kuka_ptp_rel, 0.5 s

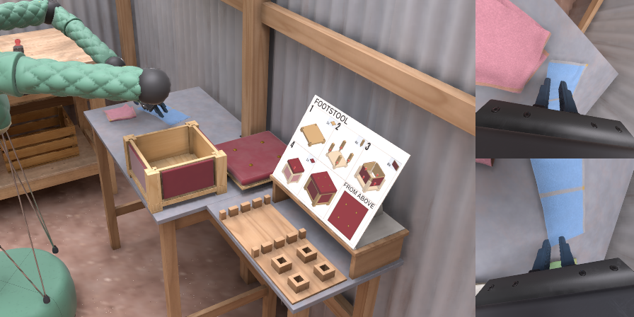R joints 85 31 -110 108 -130 60 162, 773 -9 57, 44 13 -89, 83 31 46, 18. L joints 78 44 -103 117 -136 79 11, 723 158 57, 44 13 -89, 84 27 46, 18. Torso joints 725. Base. Camera 43 -1941 1103, 42 74 -53, 87 -49 1

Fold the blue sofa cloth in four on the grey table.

R: PTP_REL {A1 1.84, A2 0.06, A3 -0.69, A4 1.02, A5 3.65, A6 2.39, A7 -3.60}
R: GRIP(24.8)
L: PTP_REL {A1 -0.30, A2 -0.07, A3 1.78, A4 -0.70, A5 2.77, A6 0.76, A7 2.81}
L: GRIP(28.8)
